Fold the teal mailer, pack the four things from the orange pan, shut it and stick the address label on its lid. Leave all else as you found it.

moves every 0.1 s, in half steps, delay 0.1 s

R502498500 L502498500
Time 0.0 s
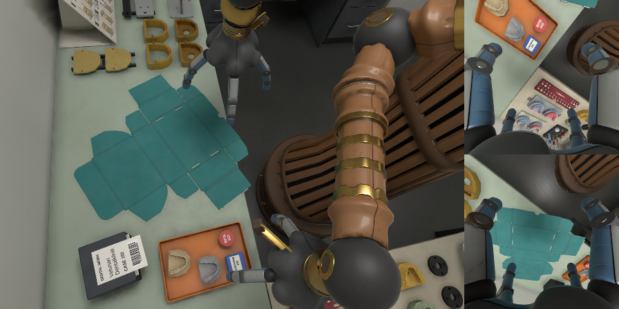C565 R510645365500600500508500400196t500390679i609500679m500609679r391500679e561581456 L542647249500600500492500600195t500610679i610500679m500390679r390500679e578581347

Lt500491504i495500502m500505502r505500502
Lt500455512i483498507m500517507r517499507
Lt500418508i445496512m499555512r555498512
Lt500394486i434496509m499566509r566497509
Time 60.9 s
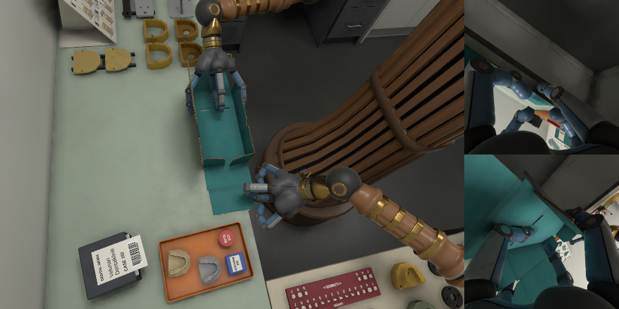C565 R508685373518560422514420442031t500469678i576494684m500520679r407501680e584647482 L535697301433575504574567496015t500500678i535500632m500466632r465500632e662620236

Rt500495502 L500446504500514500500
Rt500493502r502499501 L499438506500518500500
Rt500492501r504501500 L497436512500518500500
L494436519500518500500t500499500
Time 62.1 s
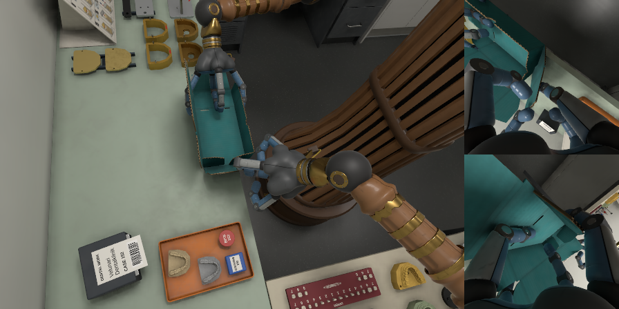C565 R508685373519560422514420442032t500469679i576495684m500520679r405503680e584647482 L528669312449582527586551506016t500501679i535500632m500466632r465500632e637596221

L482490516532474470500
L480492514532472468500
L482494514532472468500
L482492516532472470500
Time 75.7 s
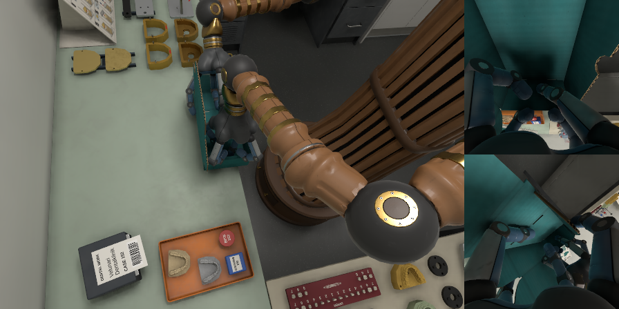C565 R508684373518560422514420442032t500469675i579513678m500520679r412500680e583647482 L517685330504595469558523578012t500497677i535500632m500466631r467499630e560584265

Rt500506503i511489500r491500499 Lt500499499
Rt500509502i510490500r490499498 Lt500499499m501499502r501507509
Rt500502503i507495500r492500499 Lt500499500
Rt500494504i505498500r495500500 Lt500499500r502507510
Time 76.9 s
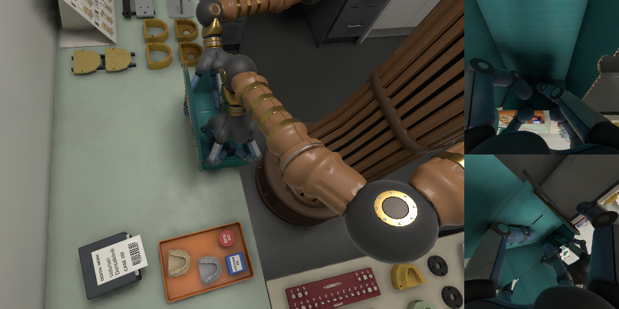C565 R508684372518559422514420442032t500469675i603500679m500520679r390500678e584647482 L516685330504595469559523578014t500499678i535500632m500466632r466501631e560584265

Rt500491506i505500499r498501500 Lt500501500
Rt500496505i505500499 L501530494e509508491
Rt500496505i505500499r497500499 L500526496m501499502r501505512
Rt500496504i504500499 L500522496503502508500
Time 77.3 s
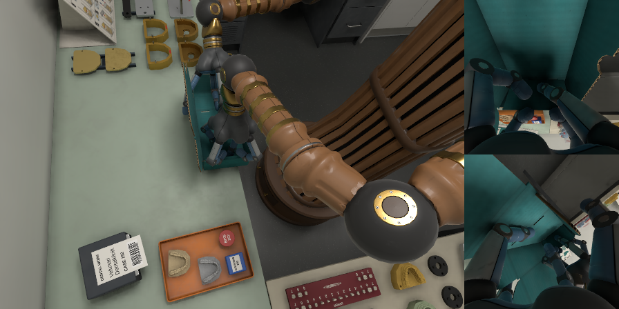C565 R508685374518559422514419443032t500469680i609500678m500520679r388500677e584647482 L516685330504595469559523578016t500501679i535500632m501465633r466501632e559583266

Rt500493503 L502518496
Rt500490501i501500500 L503518494499500508500t500498499m499500499
Rt500489498 L503520492495500505500r500504509
L503522492493500505500m499501499r499503509
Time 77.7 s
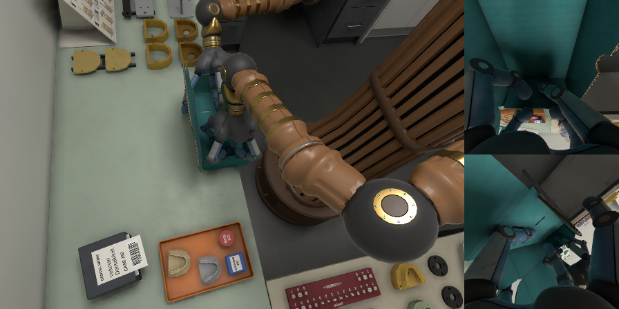C565 R508685373518559421514419443032t500469679i613500677m500520679r385500677e585648482 L516684330503594467559525577017t500501679i535500632m500465633r467501635e559582266

Rt500490497 L503522492491500505500r499503507
L503524492491502505500t500497499r499502506
Rt500490502 L503522490492502503500r498502506
Rt500490506 L501522488494500503500t500497499
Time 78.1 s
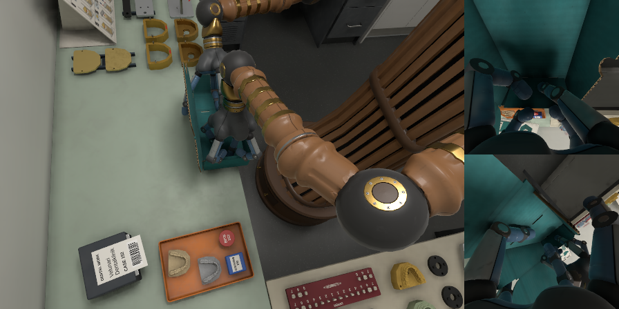C565 R508684373518560422514420442032t500469675i613500677m500520679r385500677e584647482 L516684330504592461560529575015t500501679i535500632m500466633r467501635e556582271

Rt500494506r501500500 Lr498502505
Rt500498505 Lt500498499r498501505
Rt500497505 Lt500499499r498502506
Rr499500500 L503518490r498502505
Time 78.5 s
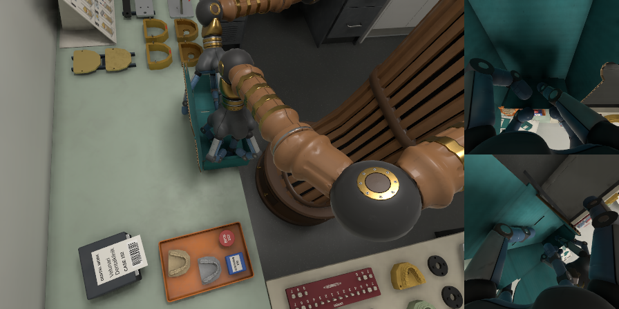C565 R508685374518559422514419442031t500470680i613500677m500520679r386500677e585647482 L516685330505591459560531574014t500500679i535500632m500466633r466500635e556583272

Rt500492502
Rt500489500i494500501r507500502 Lt500498499
Rt500490498i489500503 Lr499502504
Rt500490498i484500505r507500502 Lr499502504
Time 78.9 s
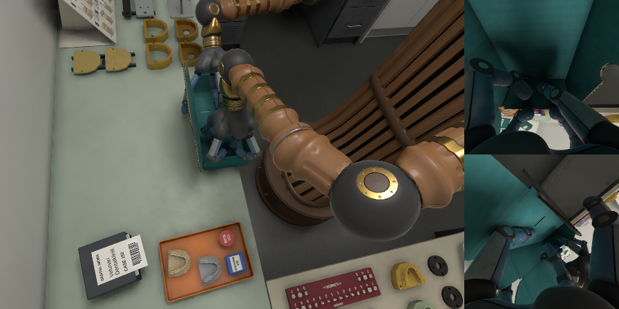C565 R508685374518558421514419443032t500469679i609500678m500520679r389500678e585647482 L516685330505591459560531574015t500500679i535500632m500466633r466500634e556583272

Rt500490497i484500504r506500501 Lr499502504
Rt500490500i488500503r506500501 Lr498501504
Rt500489503i492500501r506500501 Lt500499499
Rt500489506i494500500r506500500
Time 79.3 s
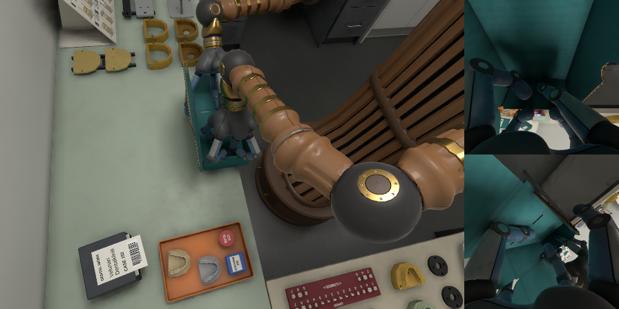C565 R508684373518560422514420442032t500469675i592500683m500520679r397500679e584647482 L517685329504591459559531574014t500499679i535500632m500466633r466500632e556583271

Rt500493506i495500499r505500500
Rt500498505i495500500r505500500
Rt500498505i495500500r506500500
Rt500496504i494500500r506500500
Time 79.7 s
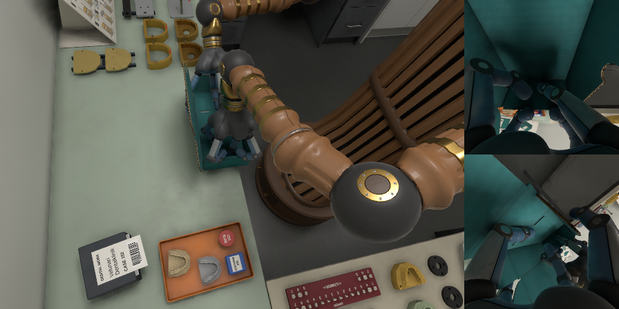C565 R508685374518559422514419442031t500470680i585500683m500520679r404500680e585647482 L516685330504591459559531574014t500500678i535500632m500466633r465500632e556583271

Rt500492502i495500499r506500499
Rt500488500i496500499r505500499
Rt500490498i496500499r506500500 Lt500499500
Rt500491497i496500498r509502500 L501508494511502507500t500500501
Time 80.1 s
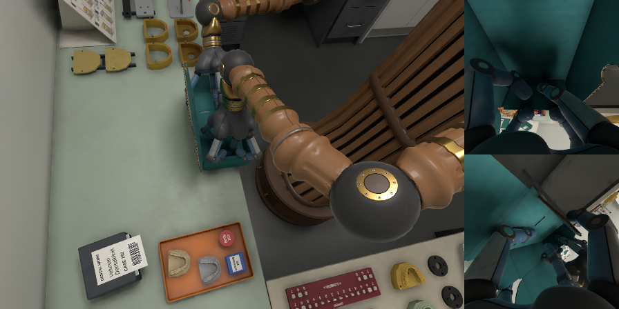C565 R508685374518559421513419443031t500470679i578500682m500520679r409498678e585647482 L516685330504591459559531574014t500500678i535500632m500466633r465500632e556583271

Rt500490498i496500499r511504501 L500502498523500509500r500502504e530500447
Rt500487501i495500499r514506501 L502496496535500510500t500501500
Rt500484505i494500498r514507501 L503494494543502511500t500495497
Rt500483507r513507501 L503494494547502510500t500498498e584520405
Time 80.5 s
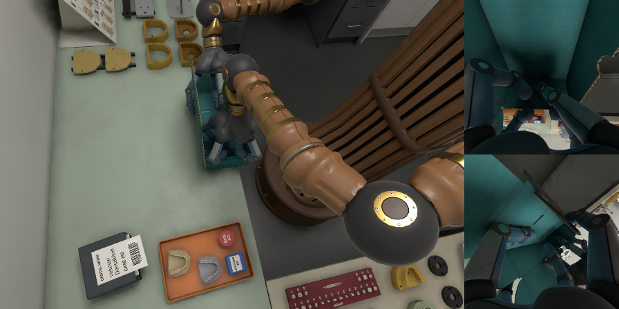C565 R508684373518560422513420442032t500469675i575500680m500520679r414500679e584648482 L516684330500597476558519579015t500501679i535500632m500466633r466501633e566584257

L503494494549500510500t500500499r498500503
L503496492551500512500t500501500
L503498490553500512500r498499502e614546423
L503502490553500512500r498499502
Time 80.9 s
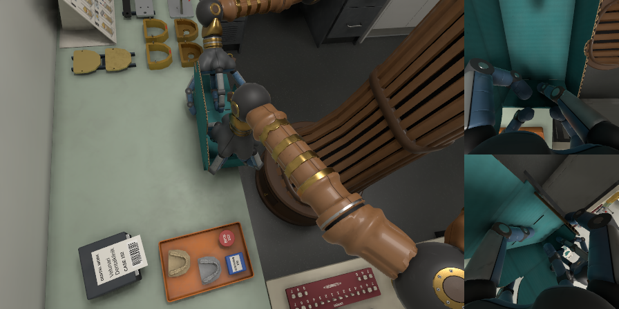C565 R508684373518560422513420442034t500466678i574500679m500520679r415502679e584647482 L516682331493599513558494582015t500500678i535500632m500466633r466502633e586591240

L503508494551500510500r498498502
L502522496539500509500
L500538496521500507500
L500534498500500502500e503512504
